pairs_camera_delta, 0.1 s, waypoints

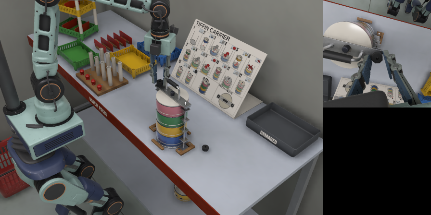R -6 -108 1348, 0 77 63, -92 -25 30, 31. Base. Camera 1011, 0 -78 -63

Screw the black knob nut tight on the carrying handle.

position x=+0 y=+0 z=+0 rotation rx=+0.0 ry=-37.7 rz=-31.2 | base forward=+0 left=-1 turn_left=+0.0
